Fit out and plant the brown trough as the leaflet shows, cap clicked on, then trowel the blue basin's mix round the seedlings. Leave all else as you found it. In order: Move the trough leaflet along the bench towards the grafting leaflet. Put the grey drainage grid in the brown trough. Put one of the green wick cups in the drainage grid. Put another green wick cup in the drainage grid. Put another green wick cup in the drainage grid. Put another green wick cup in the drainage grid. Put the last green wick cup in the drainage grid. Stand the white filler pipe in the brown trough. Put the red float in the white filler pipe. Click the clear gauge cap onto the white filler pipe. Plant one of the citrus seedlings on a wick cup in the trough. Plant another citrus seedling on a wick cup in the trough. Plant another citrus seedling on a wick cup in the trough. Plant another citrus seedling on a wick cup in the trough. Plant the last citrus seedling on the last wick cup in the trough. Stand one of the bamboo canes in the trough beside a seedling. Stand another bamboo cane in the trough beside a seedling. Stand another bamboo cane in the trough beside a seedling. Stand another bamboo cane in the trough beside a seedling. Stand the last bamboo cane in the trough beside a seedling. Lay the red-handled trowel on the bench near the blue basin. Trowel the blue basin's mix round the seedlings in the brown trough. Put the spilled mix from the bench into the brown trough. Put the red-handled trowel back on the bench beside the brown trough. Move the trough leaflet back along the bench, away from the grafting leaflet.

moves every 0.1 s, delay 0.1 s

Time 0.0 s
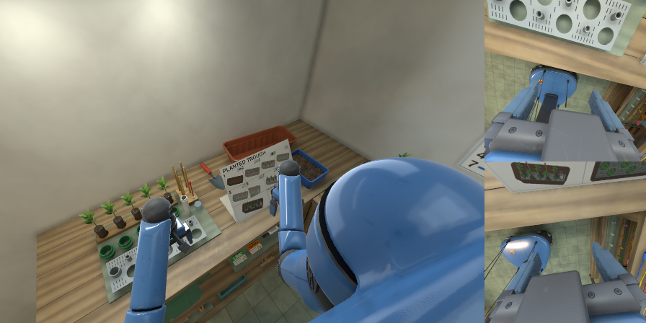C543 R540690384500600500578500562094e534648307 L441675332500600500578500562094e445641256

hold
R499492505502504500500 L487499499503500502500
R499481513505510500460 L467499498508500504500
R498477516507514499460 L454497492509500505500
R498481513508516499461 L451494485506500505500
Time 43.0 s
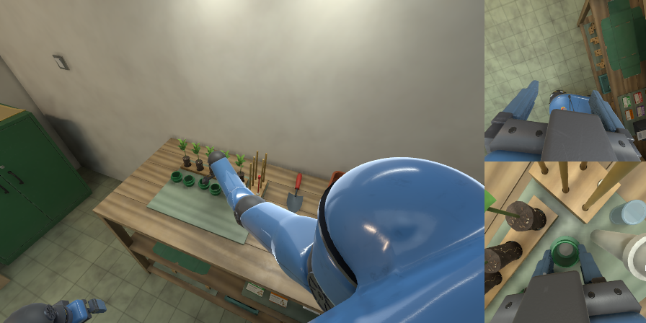C543 R486697415523597513547500412046e504624336 L386678283484597520579500562094e442654215

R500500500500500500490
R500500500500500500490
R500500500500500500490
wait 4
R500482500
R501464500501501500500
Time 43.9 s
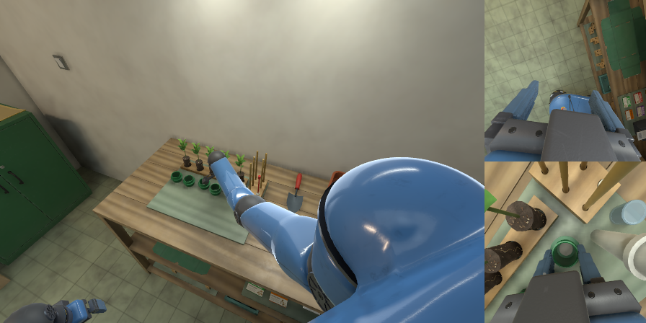C543 R486696415523597512547500412044e504624336 L386678283484597520579500562094e442654215

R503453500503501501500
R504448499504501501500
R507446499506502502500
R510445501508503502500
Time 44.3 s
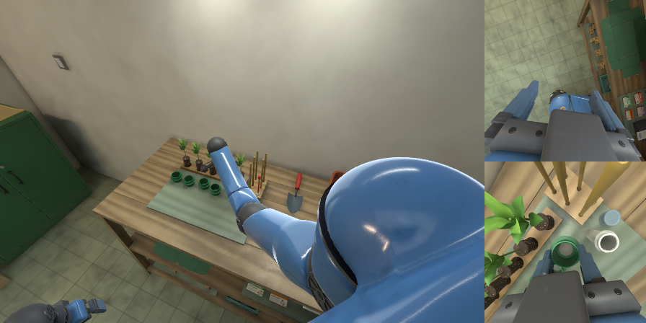C543 R487675415521596518546506412045e506629333 L386678283484597520579500562094e442654215

R514447501509503503500
R518448502511503503500
R524450503512503502500
R529453504511502502500
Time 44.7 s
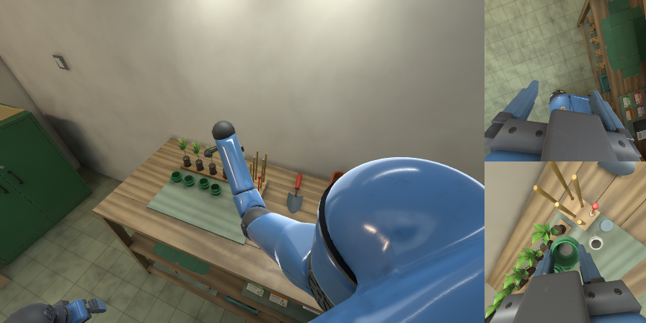C543 R494651416517593532542523412044e509631331 L386678283484597520579500562094e442654215

R536458505510502501500
R541463506509502499500
R546470508507501497500
R550476509504499496500
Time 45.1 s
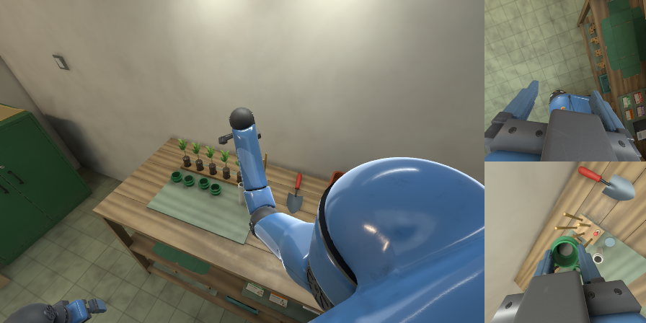C543 R510633418518587545540536415044e515632332 L386678283484597520579500562094e442654215

R552482510501499495500
R553487510500499495500
R553490510498499495500
R554492510496498495500
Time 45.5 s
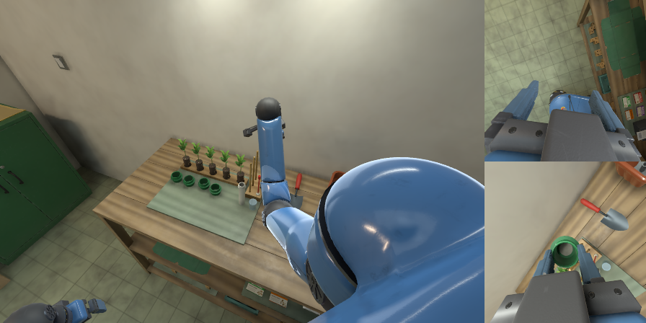C543 R534626423523585547544534417044e525630336 L386678283484597520579500562094e442654215

R554495509495498496500
R553496509494498496500
R554497509492498497500
R554498508491498498500
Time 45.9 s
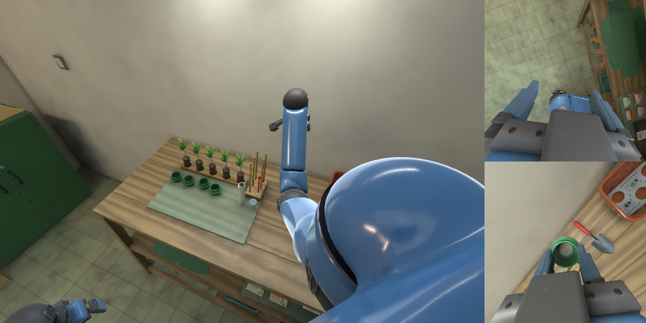C543 R558624427527588539548523416044e536625342 L386678283484597520579500562094e442654215

R553498506490498500500
R553498504489499501500
R553498500489499502500
R553498494490499502500
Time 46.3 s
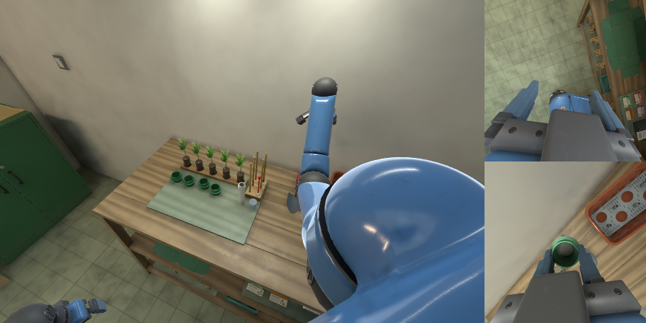C543 R582624429525593525550509414044e549613349 L386678283484597520579500562094e442654215

R552498486494500501500
R550499480497500500500
R548501476498499500500
R548502474
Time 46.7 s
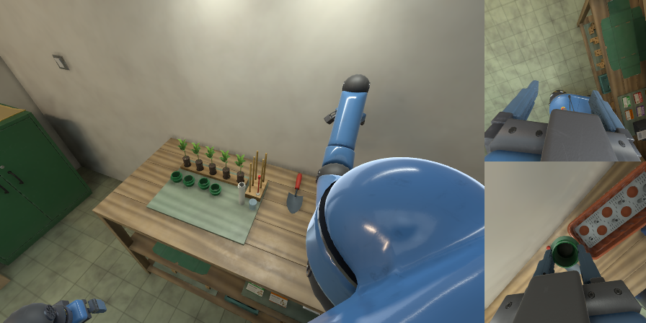C543 R605623423524596517551502414044e562606349 L386678283484597520579500562094e441654215

R547504473499499500500
R547507473498499500500
R546509472498500501500
R543511470498500501500
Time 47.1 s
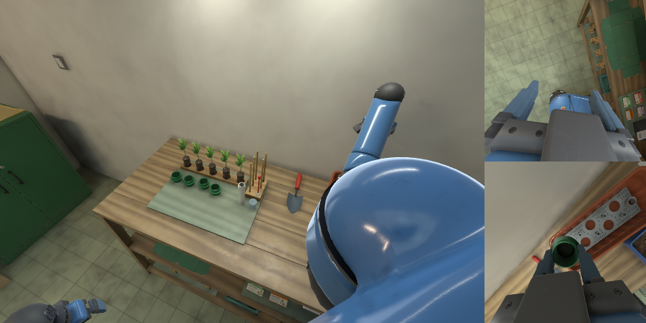C543 R626626410523596515552501415044e574607343 L386678283484597520579500562094e442654215

R539515466
R536519465500499500500
R534524466
R533528468
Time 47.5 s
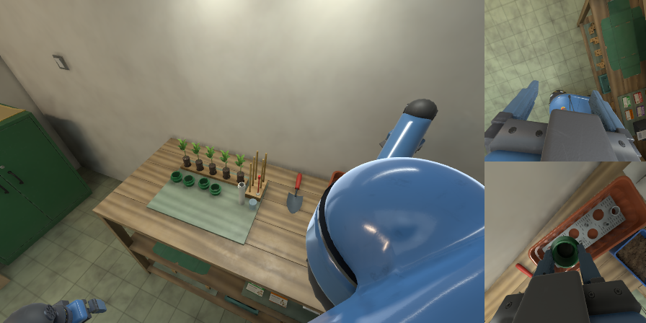C543 R644634396521597514553501415044e582610334 L386678283484597520579500562094e441654215

R533531471
R533533473500499500500
R535533474
R537529475
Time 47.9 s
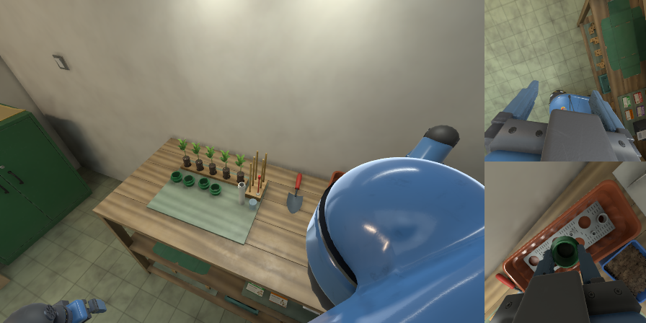C543 R658648383521597514554501416044e588614325 L386678283484597520579500562094e442654215

R542521477500500499500
R543514481
R528505489
hold
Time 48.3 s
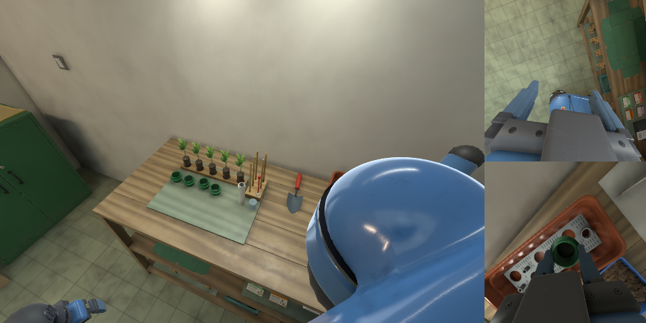C543 R676657373521597514554500416044e597608320 L386678283484597520579500562094e441654215

hold
hold
hold
hold
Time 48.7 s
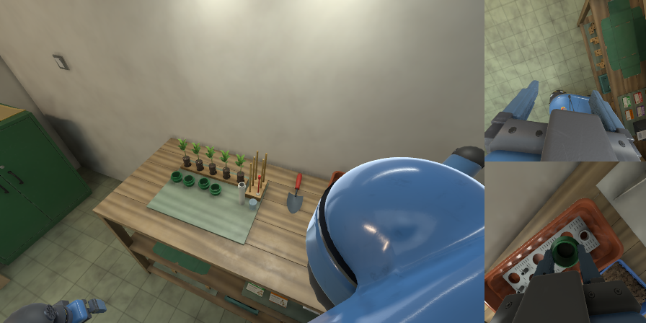C543 R677657373522597514554500416044e598606320 L386678283484597520579500562094e442654215

R501502500 L501501500
R501507500e501506500 L500507500e500507500
R500514500500499500500e500515500 L500515500e500516500
R499520500e500521499 L500521500e500520500
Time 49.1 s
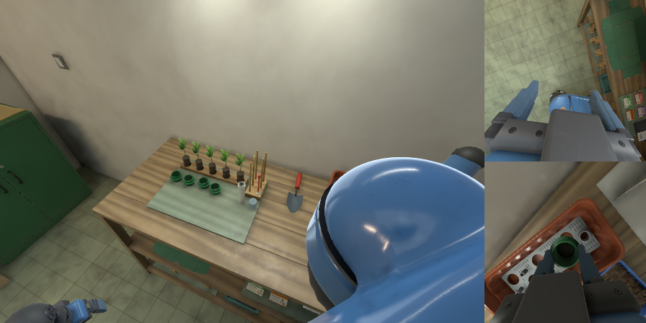C543 R677657373522597514554500416044e598605320 L386678284484597520579500562094e441653215

R500525500e500521500 L500525500e501520498
R500524500e500520500 L500524500e501520498
R500520500e500520500 L500520500e500520500
R500518500e500520500 L500518499e500520500
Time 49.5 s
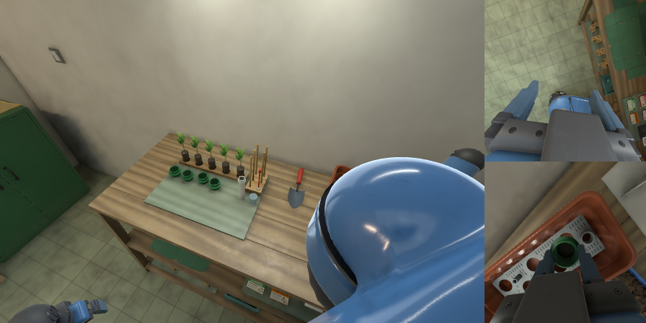C543 R677659373522597514555500416044e598605320 L386680283484597520579500562094e442653214

R500519500e500520500 L499519499e500520500
R500519500e500520500 L499520500e500520500
R500519500e500520500 L500519501e500520500
R500519500e500520500 L500519500e500520500
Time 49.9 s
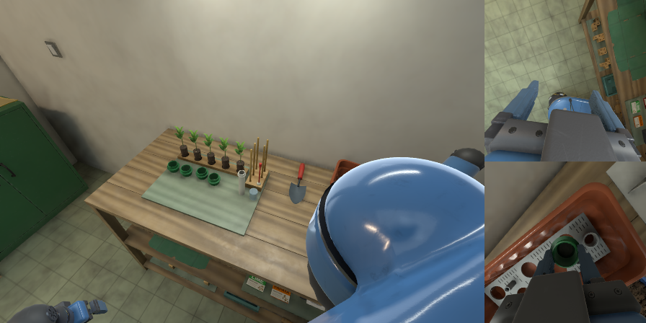C543 R677659373522597514555500416044e598605320 L386680283484597520579500562094e442653214

R500516500e500520500 L500516500e499520501
R500509500e500516500 L500509500e498516502
hold
hold
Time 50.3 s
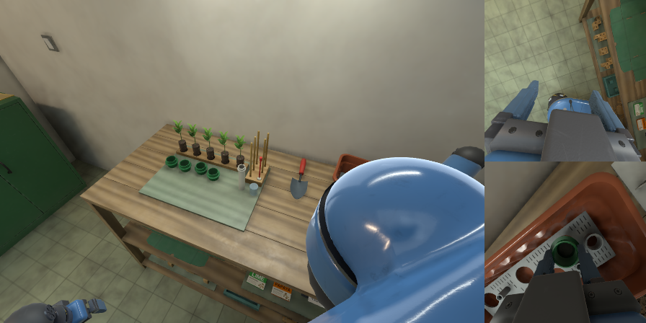C543 R677657373522597514555500416044e598606320 L386678283484597520579500562094e441654215

hold
hold
hold
R500506500
R500511500
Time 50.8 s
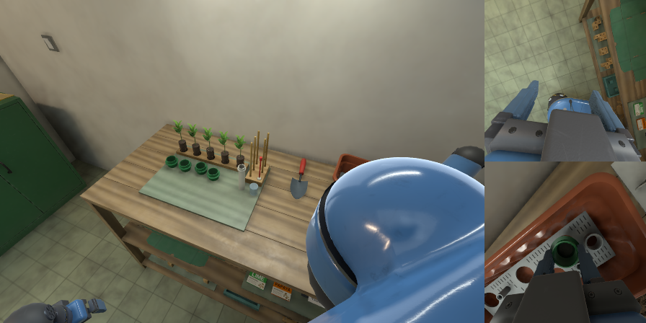C543 R677657373522597514555500416044e598606320 L386678283484597520579500562094e441654215

R500513501
R500513501
R500514501
R500515500
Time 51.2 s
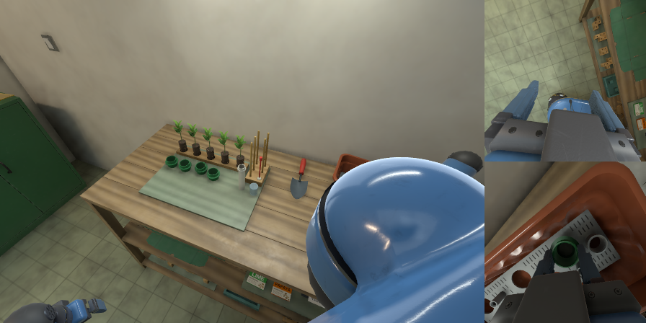C543 R677662374521597514555500416044e598606320 L386678283484597520579500562094e441654215

R500515500
R500514500
R500508500
hold
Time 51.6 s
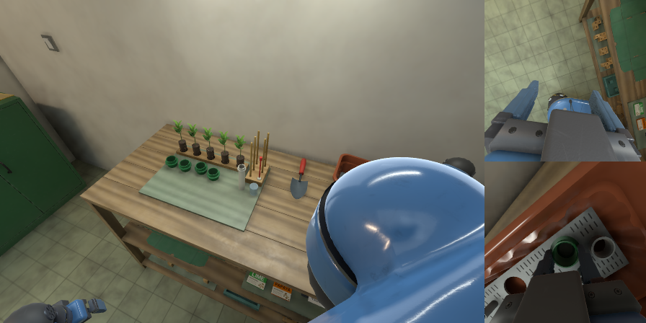C543 R677669374521597514555500416044e599605320 L386678283484597520579500562094e441654215

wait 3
R500501500
hold
R500501501
hold
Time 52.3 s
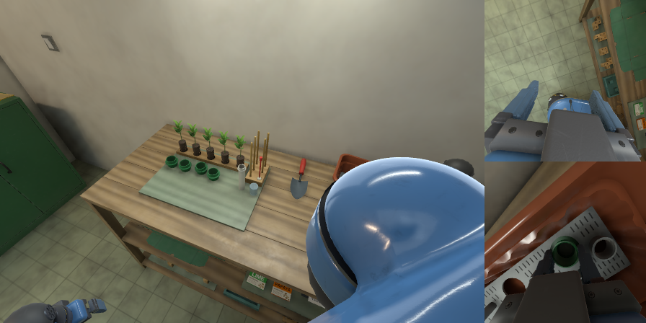C543 R677670374522597514555500416044e599605321 L386678284484597520579500562094e442654215

hold
R500501500
R500501500500500500514
hold
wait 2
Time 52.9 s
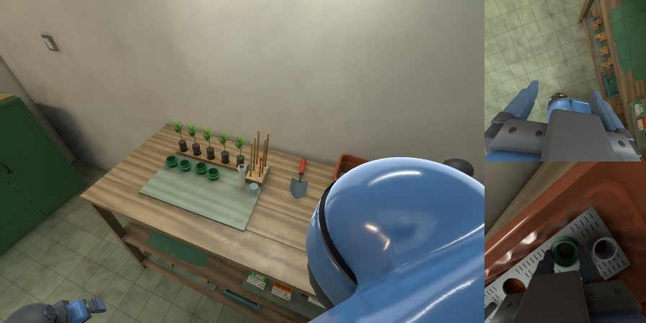C543 R677670374522597514555500416044e599604321 L386678284484597520579500562094e442654215

hold
hold
R499491498
R495476496
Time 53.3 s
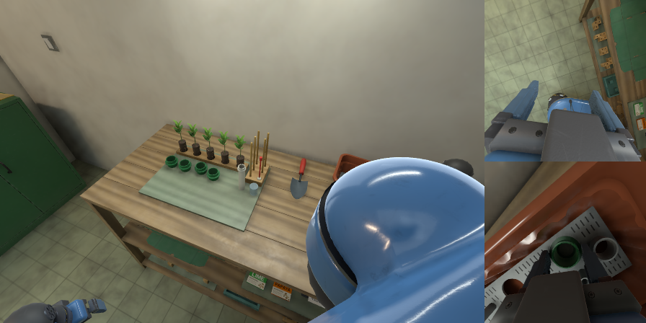C543 R677670374521597514555500416058e599604321 L386678283484597520579500562094e441654215

R487467496
R477466499500498500500
R466471504500496500500
R456479509500494501500
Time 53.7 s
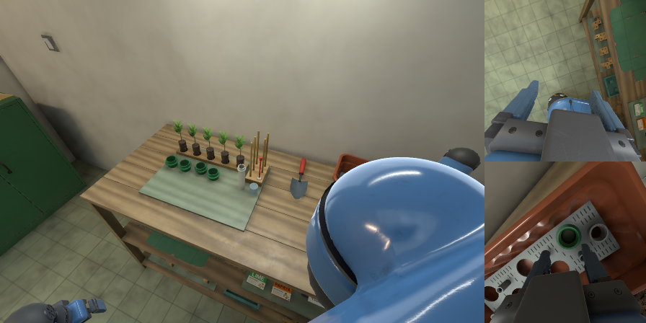C543 R669656373522596515556500417058e594613319 L386678284484597520579500562094e441654215

R450487513500493501500
R448491515500493500500
R449493517501492499506
R449494518501491499500
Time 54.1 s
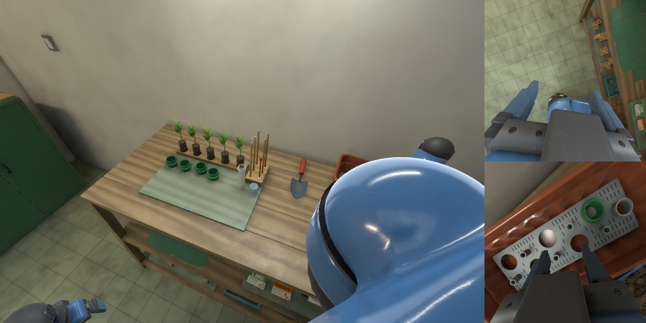C543 R647650379521596518565500424058e583624319 L386678283484597520579500562094e441654215

R449494519501491499500
R449495520502492499500
R449496520502491499500
R449496519503491498500
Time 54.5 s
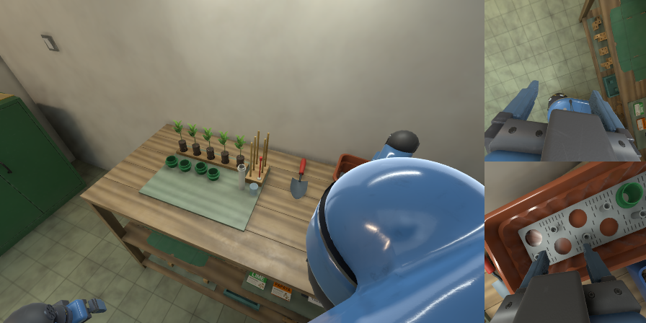C543 R625648388520595523574501433064e571632321 L386678283484597520579500562094e441654215

R449496518503491498500
R449497517503491499500
R448497517503491499500
R448498517503490499500
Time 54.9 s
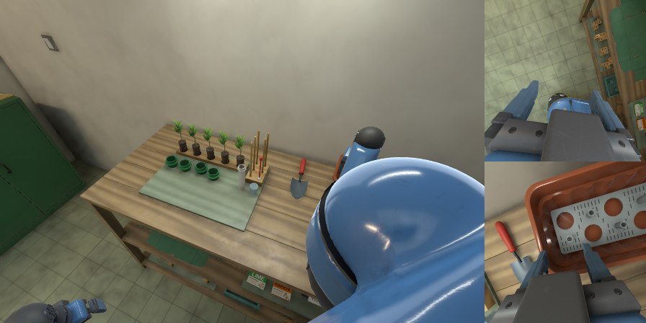C543 R602646396520593530583501444064e559637321 L386678283484597520579500562094e442654215

R448499516502490500500
R448500515502490500500
R447501514502490500500
R446501511501490500500
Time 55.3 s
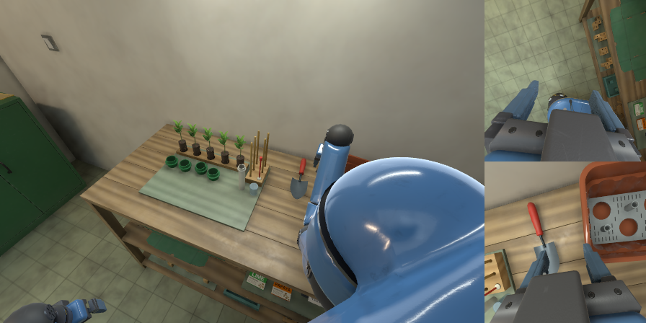C543 R578646403516592536590501457064e549639321 L386678283484597520579500562094e441654215

R446500507501490500500
R447499501502490500500
R447498495504490500500
R447497490505490500500
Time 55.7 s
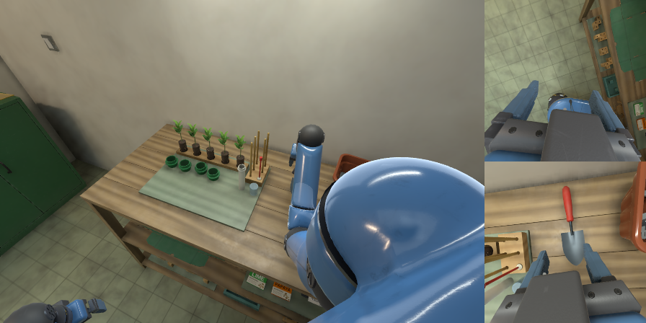C543 R554646405510591541596502472064e540642320 L386678283484597520579500562094e442654215

R448494488505489500500
R447492489504489501500
R447491493504489501500
R447490499503488501500
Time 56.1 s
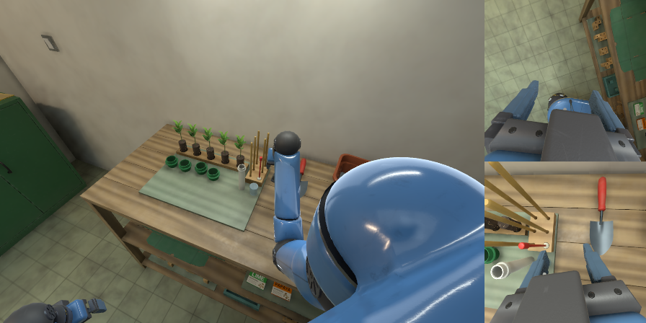C543 R530643400503588548599503488064e531646314 L386678284484597520579500562094e442654215

R447489504502488501500
R446490508501488500500
R447493512499487499500
R448496514497487499500
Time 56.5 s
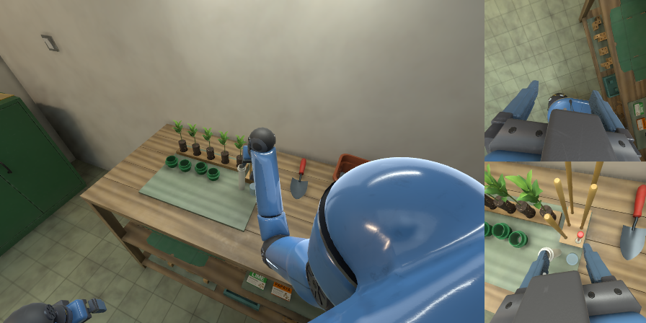C543 R506639403494586550600503506064e523644316 L386678283484597520579500562094e441654215

R448501515494487499500
R449507515492488498500
R452514515491488497500
R455521514490488496500
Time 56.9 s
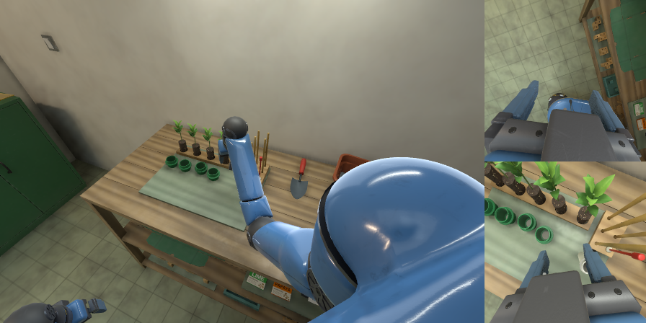C543 R483641410488591539597501525064e514636326 L386678283484597520579500562094e441654215

R461530513491490496500
R470538512493493497500
R481532509495496498500
R493516504498498499500
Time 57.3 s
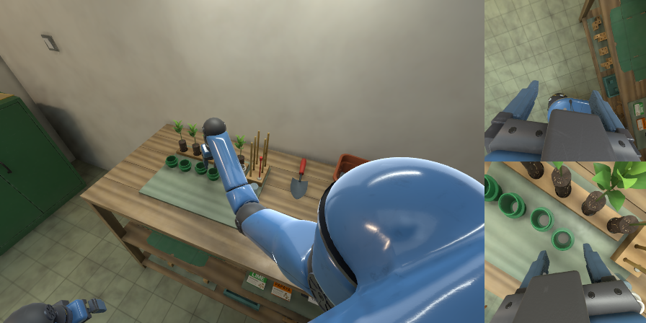C543 R467655415490596525593500538064e505628332 L386678283484597520579500562094e442654215

hold
hold
hold
hold
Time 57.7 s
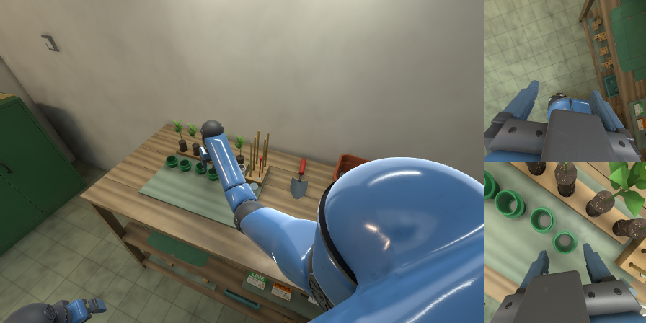C543 R466657416490596525592500539064e504627333 L386678284484597520579500562094e441654215

R499510502499500500500
R498519503
R498520503
R498517503
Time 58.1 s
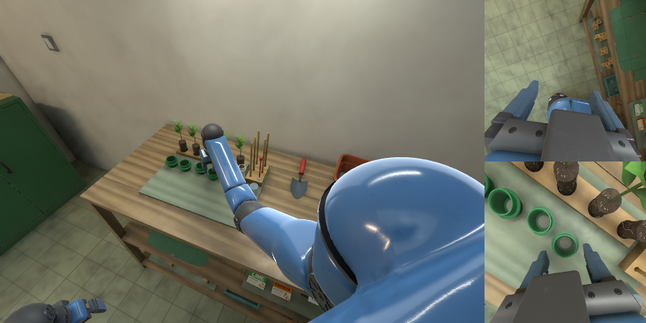C543 R466662417490597524592500539064e504627333 L386678283484597520579500562094e442654215

R498516504
R498515504
R499508502
R500502500
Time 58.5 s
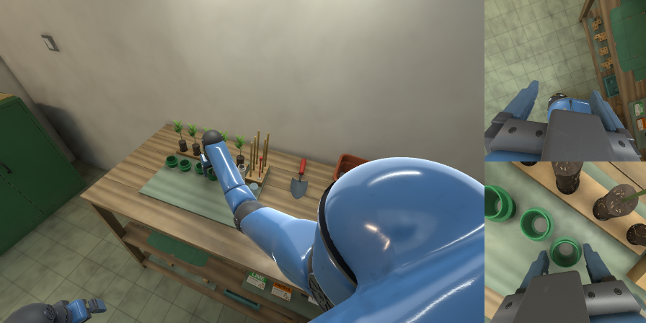C543 R465669418490597524592500539064e504627333 L386678283484597520579500562094e442654215

hold
R500499500500500500460
R500499500500500500460
R500500500500500500460
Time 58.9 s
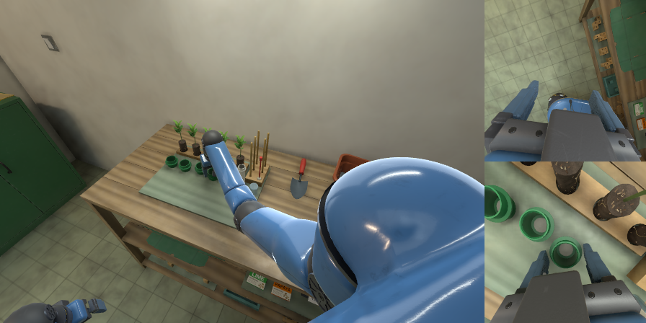C543 R465669418490597524592500539064e504627333 L386678283484597520579500562094e441654215

hold
hold
R500499499500500500460
R500499499500500500490
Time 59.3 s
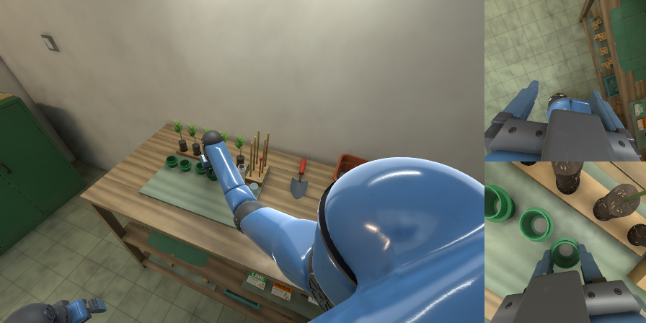C543 R465669418490597524592500539046e504627333 L386678283484597520579500562094e442654215

R500500500500500500490
R500500500500500500490
R500499500500500500490
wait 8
R506489491500501500500
R513481482500502500500
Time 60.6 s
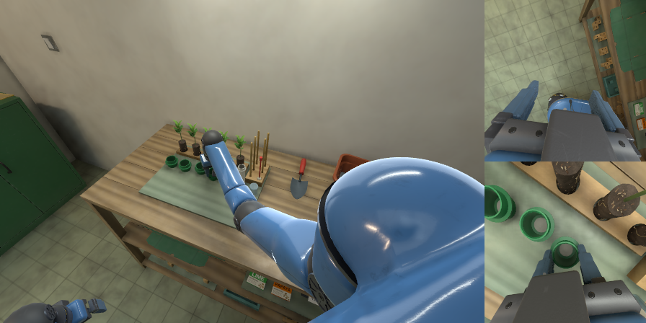C543 R465669418490597524592500539045e504627333 L386678283484597520579500562094e442654215

R523485471501504501500
R531493462501506501500
R535498459501506500500
R537500459501506500500
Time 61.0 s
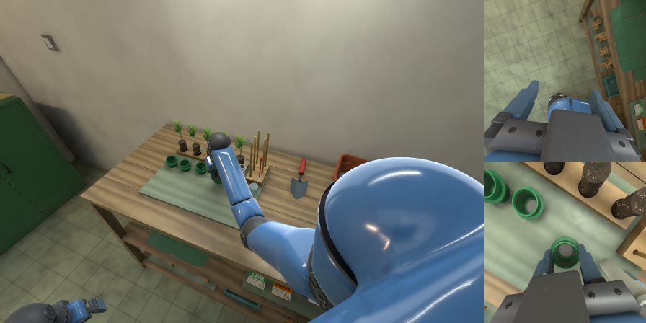C543 R474663406490596526594501534045e510637323 L386678283484597520579500562094e442654215

R540501462501507500500
R542501465501507500500
R544501468501507500500
R548502472501507500500
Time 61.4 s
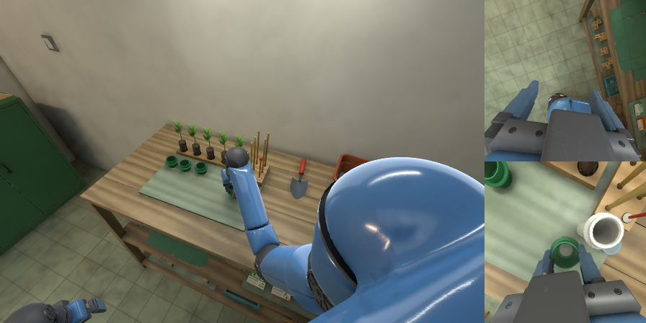C543 R491663389492595529597501524045e520647307 L386678283484597520579500562094e442654215

R551502476501507500500
R552502480501508500500
R553502485501508499500
R554501488501508499500
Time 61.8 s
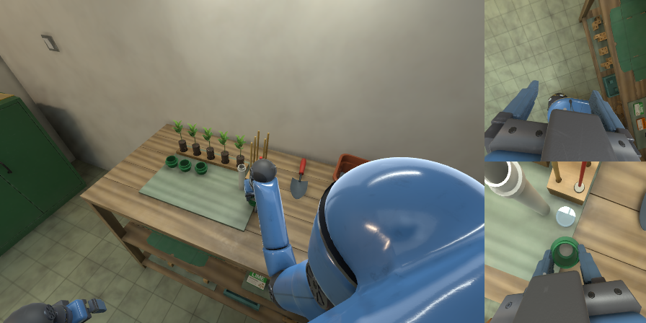C543 R513664378495595532599501514045e528652294 L386678283484597520579500562094e441654215

R555501489500509499500
R556500490500510499500
R556499491501511499500
R555498492501511498500
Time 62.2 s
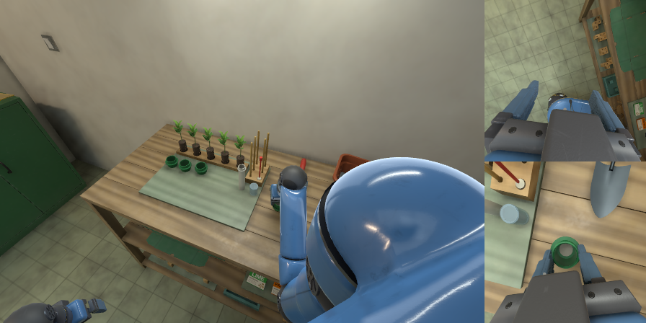C543 R537664373499594533600500500045e533653288 L386678283484597520579500562094e442654215

R555496492501511498500
R556494491501512499500
R556492490501512498500
R555490489502512497500
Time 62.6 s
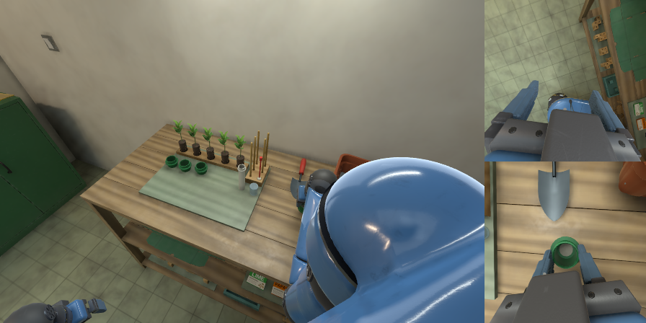C543 R561663369506594534599500484045e536653287 L386678283484597520579500562094e442654215

R554486489504512497500
R553483488504512497500
R552479488504512496500
R552477489505512496500
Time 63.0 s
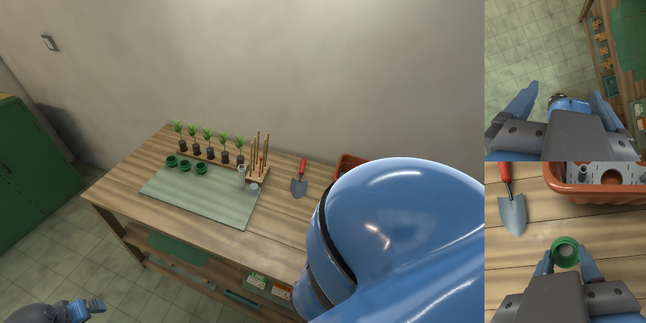C543 R585657364516592537594498466045e542653290 L386678283484597520579500562094e441654215

R552475491505511495500
R551475493504510495500
R551475498503510496500
R551475502503509497500
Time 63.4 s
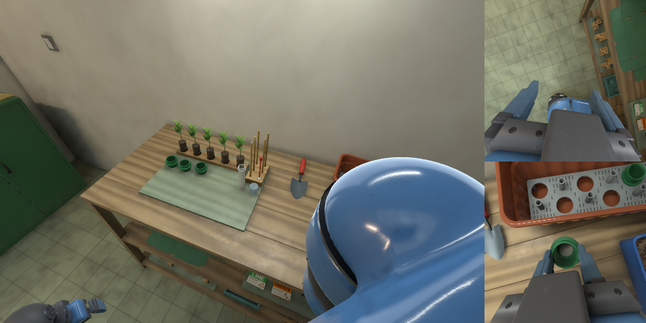C543 R607647360528588540587495451045e551650295 L386678283484597520579500562094e441654215

R550479507501508499500
R550485511499508502500
R549494514496507505500
R548504516494506507500
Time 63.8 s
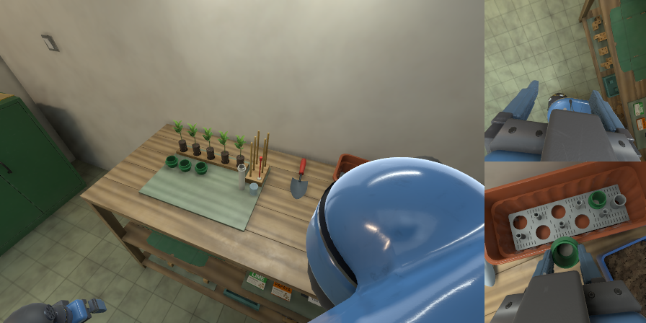C543 R630638363533587537580495440045e567642304 L386678283484597520579500562094e441654215

R545516516492505509500
R540527513492504510500
R529538509493503509500
R519543506495501506500
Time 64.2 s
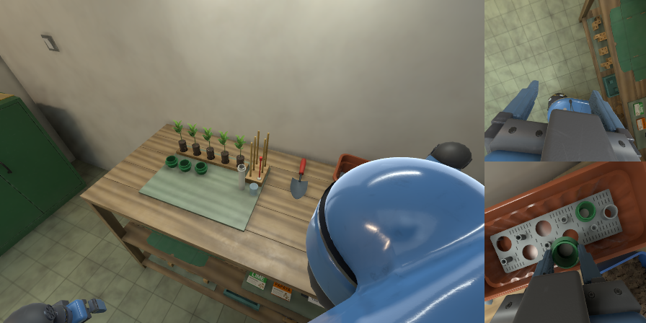C543 R650644369522594524575499434045e582629313 L386678283484597520579500562094e441654215

R509529503498500503500
hold
hold
hold
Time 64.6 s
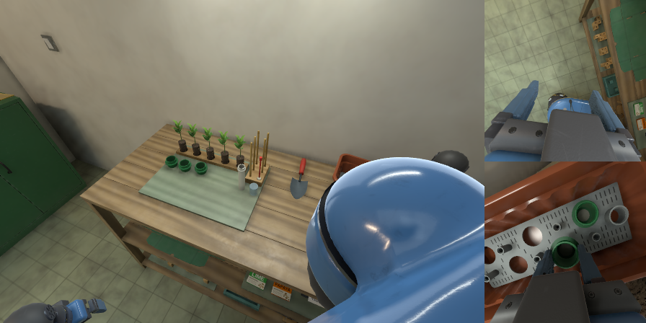C543 R655656371517597520575500434045e585626314 L386678283484597520579500562094e441654215

hold
R500501500
R500501501
R500501501
